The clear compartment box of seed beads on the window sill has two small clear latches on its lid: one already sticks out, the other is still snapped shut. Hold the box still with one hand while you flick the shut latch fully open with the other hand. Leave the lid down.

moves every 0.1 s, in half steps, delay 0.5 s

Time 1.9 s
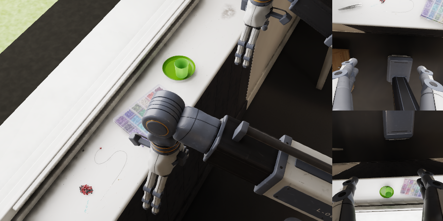C553 R549718465501600499449500414126t500425646i512574647m488574647e569665453 L491724370500600501551500586126t500575645i512426647m488426647e513671361

R502498499 L502498499
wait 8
R499498498t500501500i500499500m500499500 Lt500499500i500501500m500501500
R493500496499498502500t500509500i500491500m500491500 L498502509505502503500t500491500i500509500m500509500
R483502492500494506500t500512500i500488500m500488500 L496508518508504508500t500488500i500512500m500512500
R470506487499490511500t500511500i500489500m500489500 L493516529514506513500t500489500i500511500m500511500
R460510484497488513500t500508499i500490499m500490499 L489522538519508516500t500492500i500511500m500511500
R456512483497488513500t500507500i500489500m500489500 L487524543519510516500t500493500i500511500m500511500
R457514485498488515500t500506500i500489500m500489500 L485524543519510518500t500494500i500511500m500511500
R455514485498488515500t500506500i500488500m500488500 L485524545519510518500t500494500i500511500m500511500
R455516485498486515500t500507500i500489500m500489500 L487526545519508518500t500494500i500511497m500511497
R452518484500486515500t500508500i500489500m500489500 L485528543520508520500t500493500i500511493m500511493
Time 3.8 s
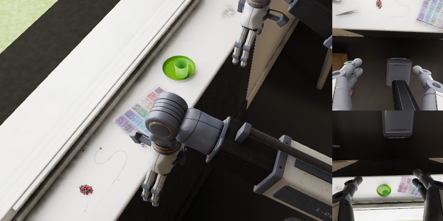C553 R546719464497600499452497412109t500436646i512562647m488562647e567666452 L490726374495600506554497584110t500564646i512437647m488437647e515673361

R452518484500488515500t500508500i500488500m500488500 L485528543520508520500t500492500i500512487m500512487
R453520486500488515500t500509500i500490500m500490500 L485528545518508520500t500491497i500512486m500512486
R453520488500488516500t500509500i500495500m500495500 L487530545518508520500t500491494i500510491m500510491
R451522486500488516500t500509500i500497500m500497500 L487530545518508520500t500491491i500503496m500503496
R451524486500488516500t500510500 L489532544518508520500t500490488i500503499m500503499
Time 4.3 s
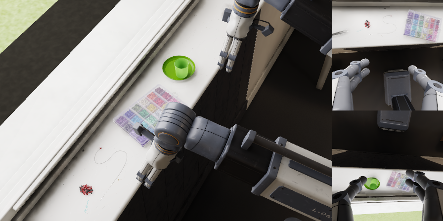C553 R534722460486599496462491408086t500445646i512548647m488548647e563670451 L486732385483596522561492579087t500555646i512452647m488452647e519681362

R449526487500488515500t500505499i500493499m500493499 L491534544518508520500t500489489
R449526489500488515500t500502500i500499500m500499500 L493536543518508522500t500492497i500503499m500503499
R449526489502488516500t500502500 L495538543516508523500t500496503i500507498m500507498
R449528489502488516500 L499538542516508521500t500504503i500500499m500500499
R447530487502488516500 L502538541516508521500t500501496i500499500m500499500
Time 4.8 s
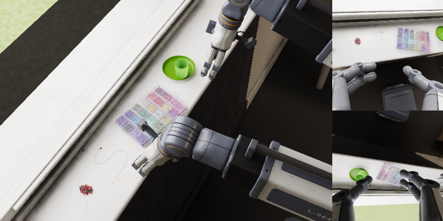C553 R521728457474596493475486404060t500458646i512534647m488534647e558676449 L481740398469587539568491573055t500542642i512470631m488470631e523692363

R446530490502488516500 L506538540516506523500t500499495i500497501m500497501
R446532490502488516500 L512536536516506523500t500497496
R446534490502490516500 L515534533516506523500t500498499i500503499m500503499
R446536490505490517500 L517534533516506523500i500499500m500499500
R444536492505490517500 L520532530516506523500
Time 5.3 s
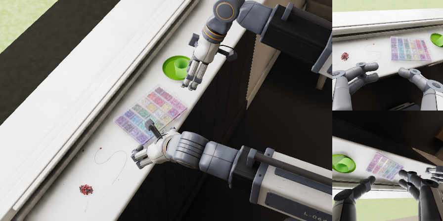C553 R506736453462592490488484402050t500465646i512532647m488532647e551684448 L478750410457573554574494567039t500530634i512475630m488475630e527707366

R444536492504490515500 L524528527516504521500
R446536491504490515500 L525524524514504521500
R448534493504490515500 L526520520514504521500
R453532494504492514500 L525514516511504520500
R464526495503494510500 L520508511510502516500
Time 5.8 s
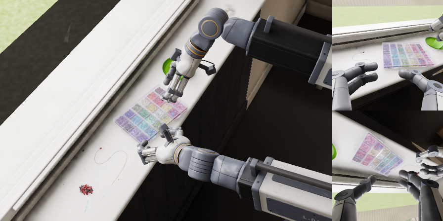C553 R490746450450586487502486401050t500466646i512533647m488533647e543695448 L480761421447552567579500561039t500530630i512474630m488474630e533723368

R474518495502496508500 L515502509507502513500
R485508498502498506500 L509500504
hold
R502498499
hold
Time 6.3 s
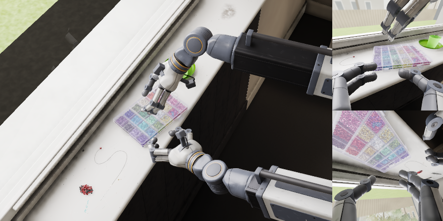C553 R475756449440579485512490401050t500466646i512533647m488533647e534706448 L486767427442533574580508559041t500529630i512472630m488472630e541737369

hold
hold
R504496499 L502496499
R504494499 L504494499
hold
hold
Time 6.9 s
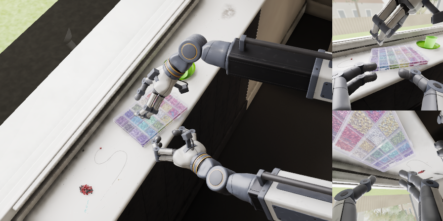C553 R471759448438577484514492401050t500466646i512533647m488533647e532710448 L488768429441528576580510559041t500529630i512472630m488472630e543740369

hold
R500510492500498500500 L496502499500498500500
R500524485 L490508501
R501534489 L487514506
R501536496 L488518509
R500536500 L489520513
R502536499 L489518513
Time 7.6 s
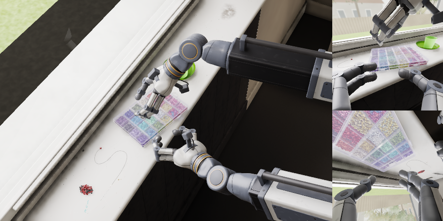C553 R471759448438577484514492401050t500466646i512533647m488533647e532710448 L488768429441528576580510559041t500529630i512472630m488472630e543740369

R502530499 L489514511
R502524499 L489510511
R502524499 L489508513
R502528499 L489506513
R503530497 L490502511
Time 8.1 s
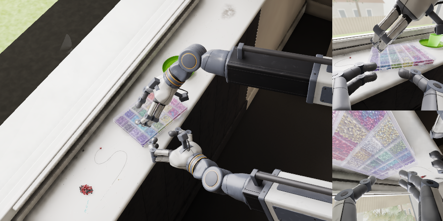C553 R471767446438577484515492402050t500466646i512533647m488533647e532717447 L485771430440528575580510560041t500529630i512472630m488472630e540744371

L492500510
R503528495 L501500512
R503528495i500501502 L510500514
R502528493i500501503 L514498515
R500528494 L512498515
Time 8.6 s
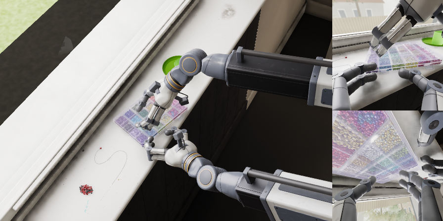C553 R471771446437576483515491402049t500466645i512533645m488533647e532721448 L482775434440528575580510560041t500529630i512472630m488472630e536747375

L509498512m500505500
R499530496i500503503 L506498507m500508499
R498530499t500502500 L507498502m500510499
R496530501i500504504 L506496498m500512498
R494530502t500502500i500504504 L505496495m500514497
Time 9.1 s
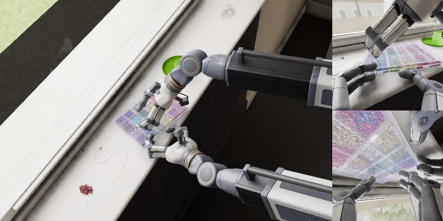C553 R471771446436575484515491402050t500465646i512532645m488533647e532721447 L483775436440528575579510560043t500529630i512472630m488468631e537747377

R494530502 L504494491m500515496
R496530501t500501500i500503504 L504496491m500515495
L506496490m500515493
R499530498t500499500 L505496488m500515492
L499496488m500502498
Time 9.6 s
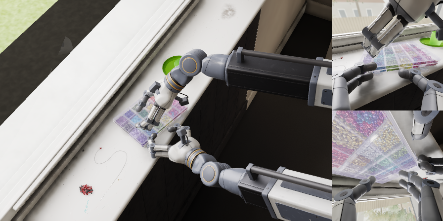C553 R471771446437576483515490402050t500466645i512532645m488533647e532720447 L484775436440528575579510560044t500529630i512472630m488464633e538747377

R501530498 L491498490m500494502
R501530496t500498501 L489498489m500492503
R501530496 L490498486m500494502
L492498486
Ri500503502 L494500491
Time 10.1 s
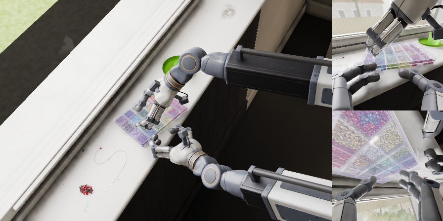C553 R471771447437576482515489402049t500467645i512534647m488533647e531721449 L485774434440528575580510559037t500529630i512472630m488480628e539746375

hold
Lm500499500
Rt500498500
hold
hold
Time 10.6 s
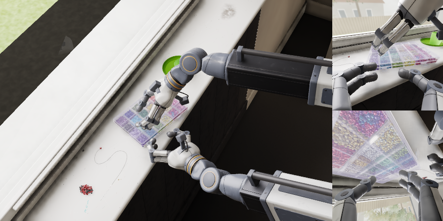C553 R471771446437575482515489402049t500466646i512533647m488533647e532721448 L484774431440528575580510560040t500529630i512472630m488473630e538746372

L497502503
Rt500498500i500504502 L495504503
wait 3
L495502505
L493506512
Rt500497501 L488506518
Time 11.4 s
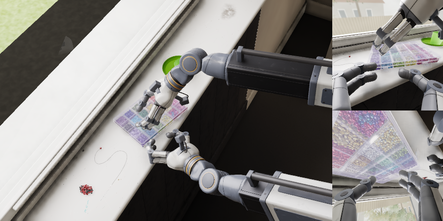C553 R471771446437575482515489402049t500466645i512533647m488533647e532721448 L483774431440528575580510560041t500529630i512472630m488472630e538746372

Ri500504502 L486506518
R501530498 L490504515
R503530495 L493502512
L501500512
R502530493 L510500514
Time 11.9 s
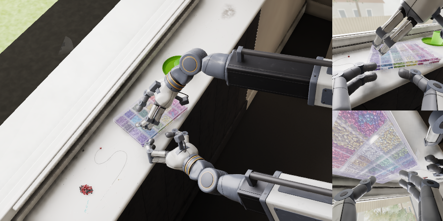C553 R471771446437575482515489402049t500466645i512533646m488533647e532721448 L483774431440528575580510560041t500529630i512472630m488472630e537747373

R500530494i500505503 L513500517
R500530494 L512500515
R498530494i500507503 L509498512m500504500
R497530497 L506498507m500507500
R496530499i500508503 L504500501m500509500
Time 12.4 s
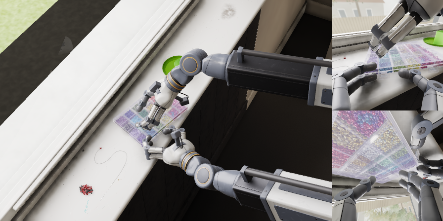C553 R471771446437575483514490402050t500466646i512532646m488533647e532721448 L481776435440528575580510560041t500529630i512472630m488472630e535748376

Rt500499500 L505500497m500510499
R494530502t500499500i500508503 L505498495m500511498
R494530502i500508503 L504496493m500512497
L502496491m500511496
R498528499 L503496489m500511495
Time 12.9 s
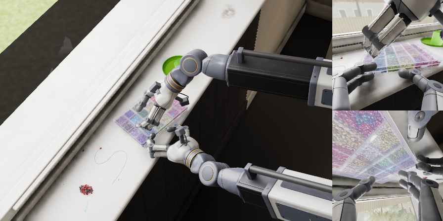C553 R471771446437576483514490402050t500465646i512531646m488533647e532720447 L483775437440528575579510560044t500529630i512472630m488466631e538747377

Ri500505504 L503496489m500511493
R501528498 L501496487
R501528496t500496502 L498496484m500510492
Rt500496501i500501503 L497496482
R497530497t500495501i500499502 L495496481m500507493
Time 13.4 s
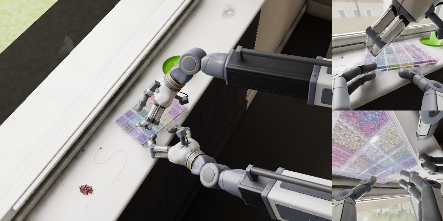C553 R471771447437576482515490402049t500468645i512535646m488533647e531720448 L484775435440528575580510559042t500529630i512472630m488469634e538747376

Ri500497502 L495496481500498500500
Rt500494501i500496502 L496498486m500498500
R496530499i500495502 Lm500494504
Ri500494501 L496502501m500493504
Rt500494501i500493501 Lm500495503
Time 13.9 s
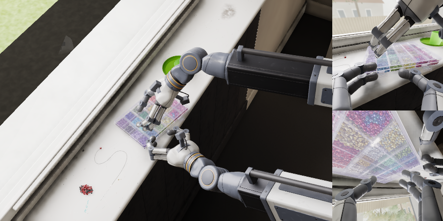C553 R471771446437576482516489402051t500468645i512539647m488533647e532720448 L483775433441528576580510559040t500529630i512472630m488474632e537747374

Ri500492501
Ri500491501
R496530501i500491500 L496502501
Ri500490500
Ri500489500
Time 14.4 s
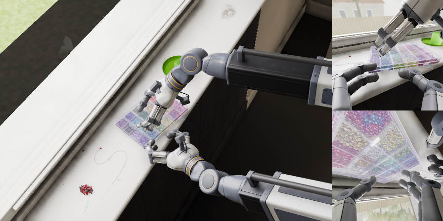C553 R472771446437576482516489402052t500467645i512538648m488533647e532720448 L483774430440527575580510560039t500529630i512472630m488475629e538746372

Ri500489500
Ri500488500 L497502503
Ri500487500
L495502505500498500500
R499530502t500501500i500494500m500498500 L494504510500496500500
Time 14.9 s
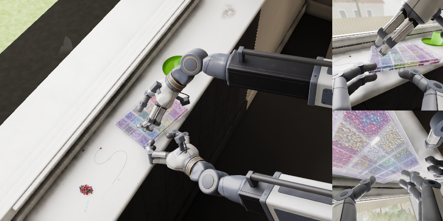C553 R472771446437576482515490402052t500466646i512537647m488533647e532721448 L483774430440527575579510560040t500529630i512472630m488472630e537746372

R498530501t500506499i500494499m500496499 L493508512500494500500
R500530500t500509499i500493499m500494499 L493510514
R501530498t500508499 L497508513
Rm500498499 L504504514
R501528498t500501500m500501500 L507502513
Rt500498500i500493501m500503500 L507500511
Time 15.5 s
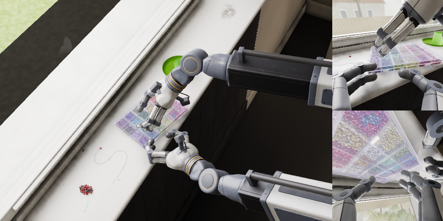C553 R472771446437576482515490402053t500465646i512537647m488533647e532721447 L482774431439527575579510561040t500529630i512472630m488472631e538746373

Rt500497501i500494501 L506498507
Rt500497501m500503501 L505498503m500503500
Rt500497501i500496502 L504498501
R500528500t500496501 L504496501m500505499
Rm500501500 L502496499m500506499
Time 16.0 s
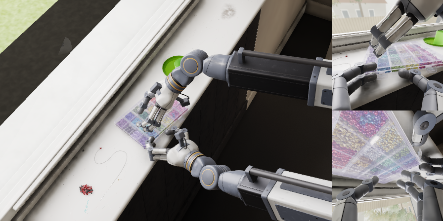C553 R471771445437575483515490402043t500472644i512537645m488527646e532721447 L483776434438527573577510562041t500529630i512472630m488471631e538748376

Rm500501500 Lm500506499
L495500497m500506498
Rt500496501 L494500493
R502528501i500497501 L491500490
L491498488
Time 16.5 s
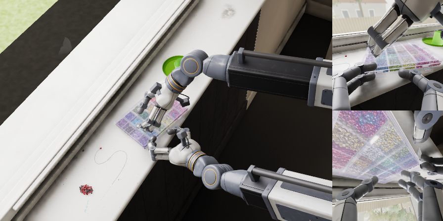C553 R471771445437576483515490402045t500471644i512536645m488531647e532721447 L484775434438527573577510562042t500529630i512472630m488469631e539747376

L494496485m500502498
L497496488m500498500
L498498492m500497501
Rm500501500
Lm500498501
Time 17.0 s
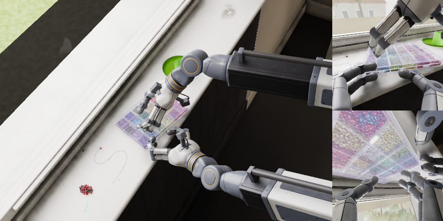C553 R471771445437576482515490402046t500471644i512536645m488532647e532721447 L483775433438527573578510562040t500529630i512472630m488474631e539747375

L498500501
hold
R502520501 L501498498
R502508501 L508496492
R502490501 L512490484
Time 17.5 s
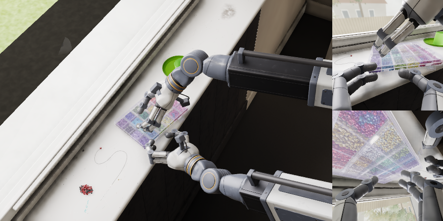C553 R471771445437575483515490402046t500471644i512536645m488532647e532721447 L482774430438527573578510562040t500529630i512472630m488473630e538746373

R502468501t500496501i500497501 L515482477
R506454500i500499501m500501500 L509474473t500506502i500492505m500492505
R518458499t500494500i500504500m500505500 L501470471t500510508i500490509m500490508
R532458502500498500500t500491500i500508500m500509500 L490466470i500492507
R545450505500496500500t500490500i500508500m500509500 L479464468t500505505i500496504
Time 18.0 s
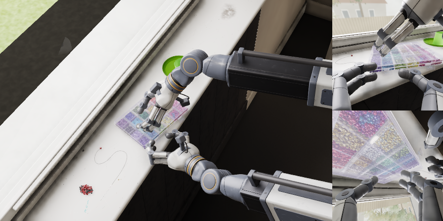C553 R471771445437576483515490402047t500470645i512536645m488532647e532720447 L483774430438527573578510562040t500529630i512472630m488472631e539746372

R549444506m500507500 L473466470t500501501i500499501
R549446504500498500500 L471468470t500501500
R540456504500498500500 L475476476t500500499
R530466503500498500500 L483482484500500500500
R519478503 L492490492t500499500
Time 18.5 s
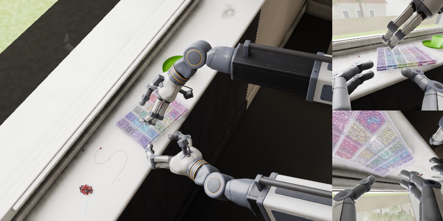C553 R475762446438577483516491402057t500463645i512537646m488536647e536712447 L484768423438527573578510562058t500538636i512463638m488463638e541740366

L497494497t500500501
R502496499
hold
hold
hold
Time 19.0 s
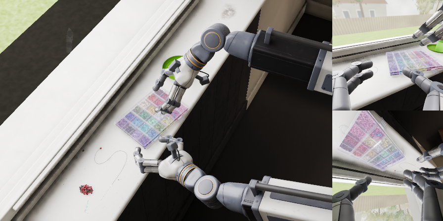C553 R485751447438577482518492402069t500456645i512542647m488543647e546702447 L477761416438527573578510562060t500539637i512462639m488462639e536735361

hold
L504496499
L506496498
L506496498
hold
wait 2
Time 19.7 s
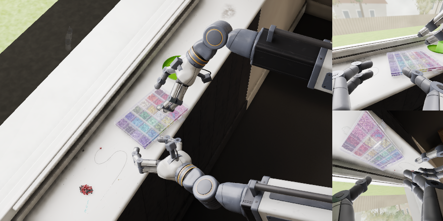C553 R487749447438577482518491402069t500456645i512542647m488543647e547701448 L477760416438527573578510562060t500539638i512462639m488462639e536734360

hold
hold
hold
hold
hold
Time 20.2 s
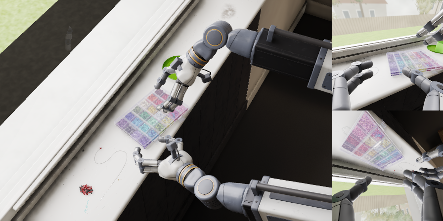C553 R487749447438577482518491402069t500456645i512542647m488543647e547701448 L477760416438528573578510562060t500539638i512462639m488462639e536734360

hold
hold
hold
hold
hold
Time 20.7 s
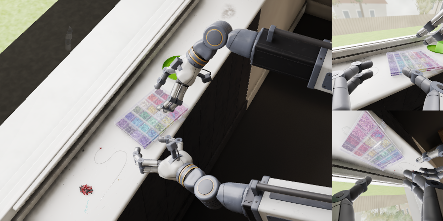C553 R487749447438577482518491402069t500456645i512542647m488543647e547701448 L477760416438527573578510562060t500539638i512462639m488462639e536734360

done
